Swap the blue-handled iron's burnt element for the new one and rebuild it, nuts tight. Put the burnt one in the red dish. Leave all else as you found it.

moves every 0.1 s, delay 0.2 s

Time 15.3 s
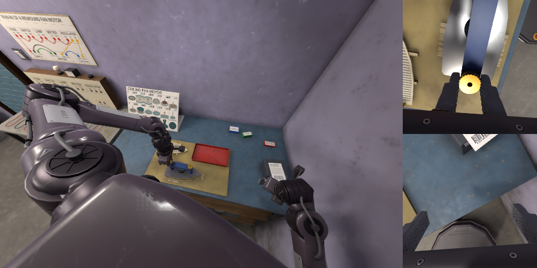C551 R576652294520594527581500441110e556625192 L454676339500600500510500401026e401556319 E536551

L500499497500442499500
L500499497500442500500e502499503
L500499497499443500500
L500499497499443499500
L500499497500442499500
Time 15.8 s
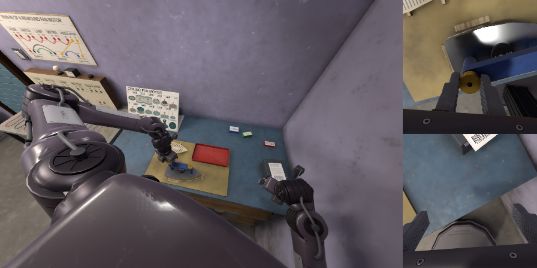C551 R576652294520594527581500441110e556625192 L454676339500600501593500464026e402556319 E536551

L500499497500442499500
L500499497500443499500
L500499497499443499500
L500499497500442499500
L501499497500442499500
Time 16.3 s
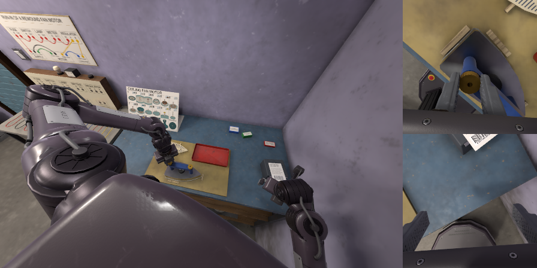C551 R576652294520594527581500441110e556625192 L453676339500600501575500566026e401557319 E536551

L501499497500443499500
L501499497500443499500
L501499498500443499500
L501499498500443499500e501499503
L501499498500442499500
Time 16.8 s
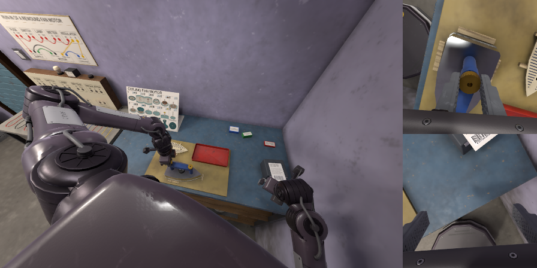C551 R576652294520594527581500441110e556625192 L454676339500600500475500597026e401557318 E536551

L501499498500442500500
L500499498500442499500
L500499498500443499500
L500499498500447499510
L500499498500467499500
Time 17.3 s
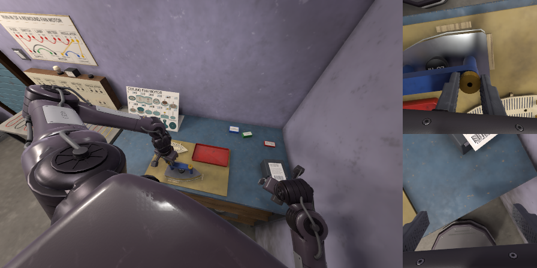C551 R576652294520594527581500441110e556625192 L454676339500600501402500522026e401557319 E536551

L500499498499488500500
hold
hold
hold
hold
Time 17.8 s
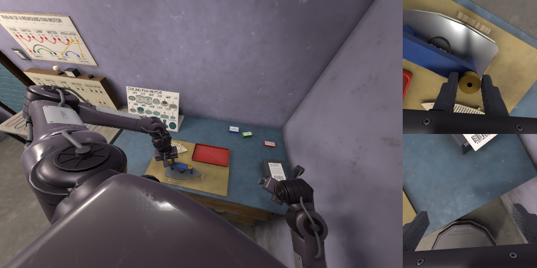C551 R576652294520594527581500441110e556625192 L454676339500600500402500482036e401557319 E536551

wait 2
L501499499501524500500
L500499499501549500500
L500499498500557500500
L500499499500557500500
L500499499500558500500
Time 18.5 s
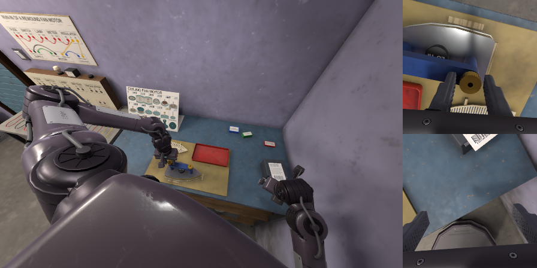C551 R576652294520594527581500441110e556625193 L454676339500600500404500528036e401557319 E536551

L500499499500558500500
L500499499501557500500
L500499499501557501500
L500499498501557501500
L500499498500557500500
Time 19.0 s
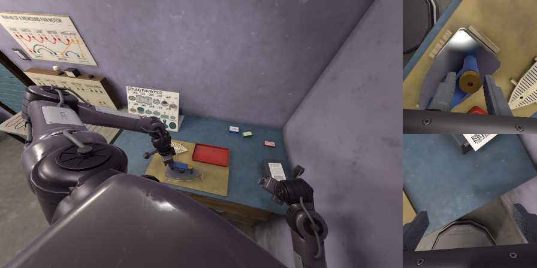C551 R576652294520594527581500441110e556625192 L454676339500600500481500598036e401557318 E536551

L500499499500558500500
L500499499501558500500
L501499499501557500500
L500499499500557501500
L500499499500558501500e503499504
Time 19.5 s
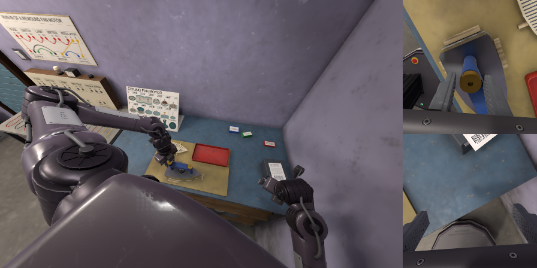C551 R576652294520594527581500441110e556625192 L454676339501600501579499561036e401557318 E536551

L501499499500557500500
L501499499501557500500
L500500497501558500500
L500499498500558500500
L500499499500557500500
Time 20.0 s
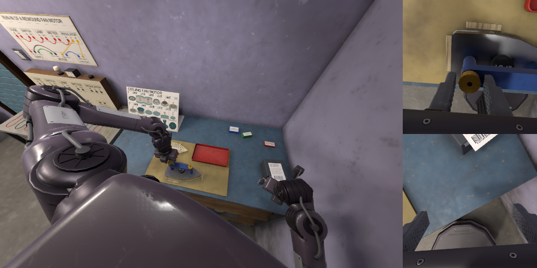C551 R576652294520594527581500441110e556625192 L454676339500600501591500458036e401557319 E536551

L500499499500557500500
L500499499500558500500
L500499499501558500500
L500499499501557500500
L500499498500557501500
